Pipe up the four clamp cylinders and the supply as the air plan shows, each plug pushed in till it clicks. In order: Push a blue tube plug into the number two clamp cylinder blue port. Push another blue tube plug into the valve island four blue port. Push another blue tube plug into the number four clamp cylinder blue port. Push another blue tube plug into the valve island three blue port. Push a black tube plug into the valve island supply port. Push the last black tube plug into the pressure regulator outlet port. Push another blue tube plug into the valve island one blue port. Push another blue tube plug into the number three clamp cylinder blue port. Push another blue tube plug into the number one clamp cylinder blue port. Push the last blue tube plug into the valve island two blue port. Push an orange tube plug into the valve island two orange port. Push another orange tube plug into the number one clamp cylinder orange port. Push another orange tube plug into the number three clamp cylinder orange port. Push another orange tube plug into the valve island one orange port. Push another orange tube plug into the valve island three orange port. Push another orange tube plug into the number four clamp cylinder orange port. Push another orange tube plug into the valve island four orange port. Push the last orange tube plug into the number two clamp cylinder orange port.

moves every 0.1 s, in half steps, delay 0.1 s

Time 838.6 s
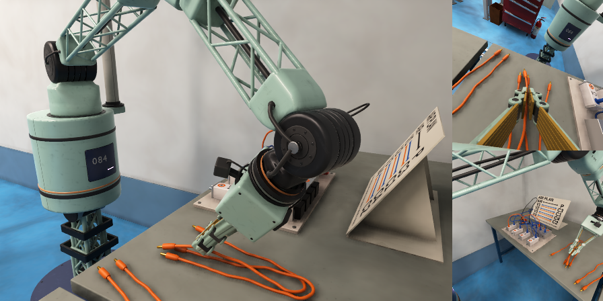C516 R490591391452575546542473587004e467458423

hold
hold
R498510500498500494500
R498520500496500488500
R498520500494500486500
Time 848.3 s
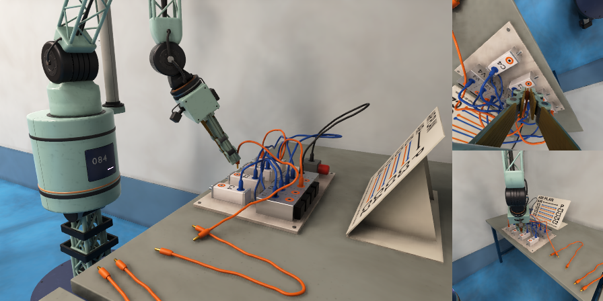C516 R505575485550584519463501593011e452385475

R500502498500500502500
hold
hold
hold
hold
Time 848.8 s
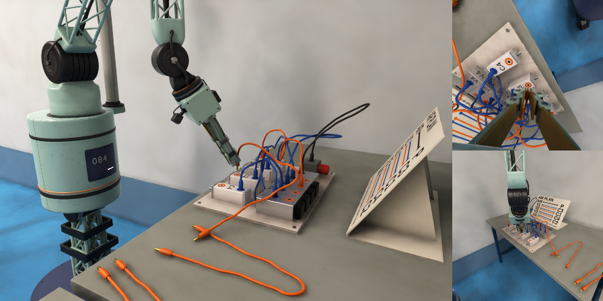C516 R505576484549585520463500593011e453386475

hold
hold
hold
hold
hold
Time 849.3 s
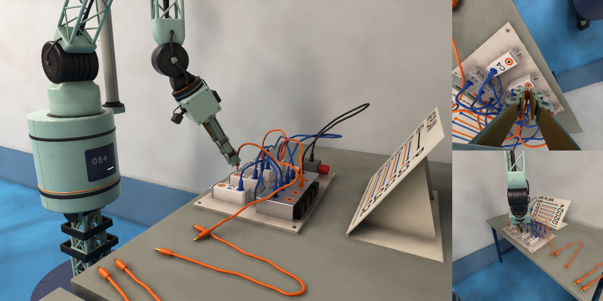C516 R505576484549585520463500593011e453386475

hold
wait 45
R500508500
R498516502
R498524500
R500526500
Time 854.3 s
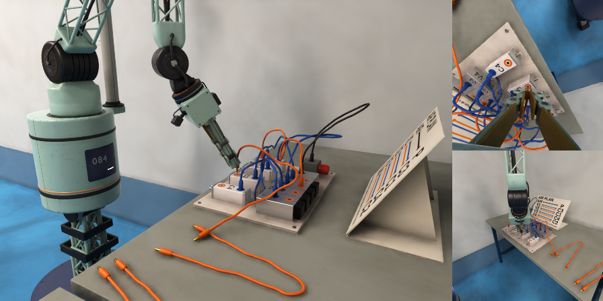C516 R504578484549585520463500593011e455388474

R502518500
hold
hold
hold
R500508500
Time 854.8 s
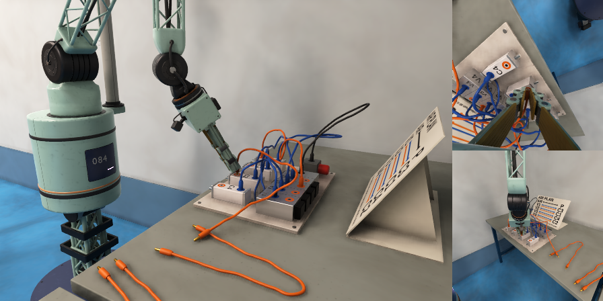C516 R505581484549585520463500593011e457391472

R500516500
R500520500
R500520500
R500518500
R500500500500500500500
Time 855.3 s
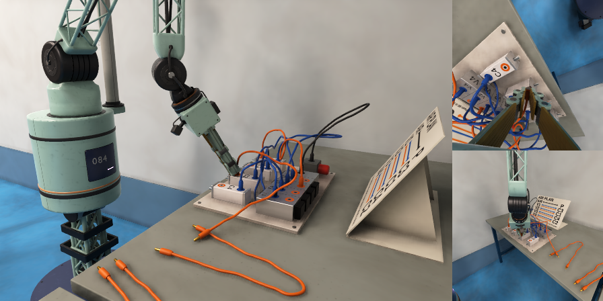C516 R505583484549585520463499593011e459394470

hold
hold
hold
hold
R500500500500500498514
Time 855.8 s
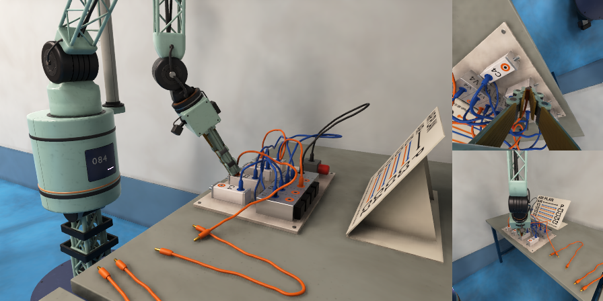C516 R505583484550584520463500593011e459393470

R500498500500500500508
hold
hold
hold
hold
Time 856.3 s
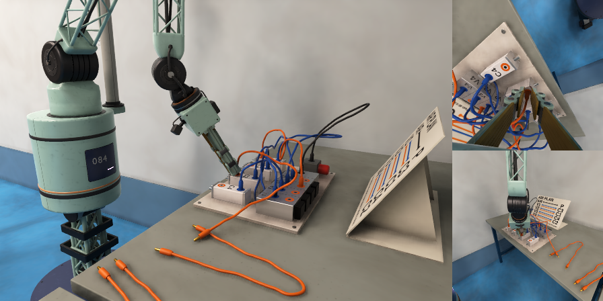C516 R505583484550584520463500593020e459393470

hold
hold
R492484498
R482466494498502498500
R468440489496506496500
R462426483494506496500
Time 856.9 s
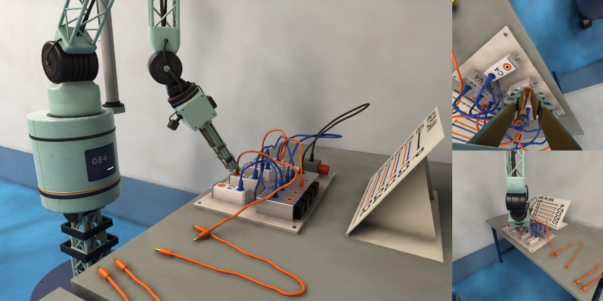C516 R501576483552584517465502594020e452387472

R465438469486500504500
R477464454478496514500
R491486446474492521500
R491492444472490525500
R493496442473490527500
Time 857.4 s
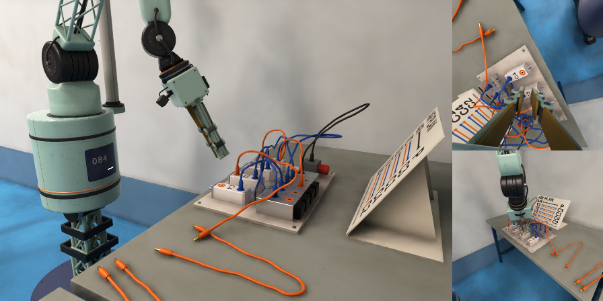C516 R495566471542591504460515590020e440374483

R495496442473492529500
R497494440473494529500
R499494440475494530530
R499494440475494532500
R501490436475496532500
